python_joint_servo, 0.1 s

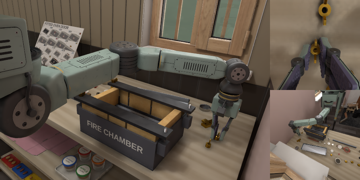R joints -5 95 94 72 84 88 114, 764 -317 24, 0 0 -100, 0 100 0, 15. Torso joints 614. Base. Camera 57 -407 463, 76 51 -41, 57 -82 6
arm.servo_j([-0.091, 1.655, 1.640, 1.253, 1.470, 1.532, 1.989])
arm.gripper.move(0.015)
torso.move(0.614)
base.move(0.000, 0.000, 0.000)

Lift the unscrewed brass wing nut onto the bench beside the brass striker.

arm.servo_j([-0.094, 1.654, 1.641, 1.255, 1.471, 1.531, 1.989])
arm.gripper.move(0.027)
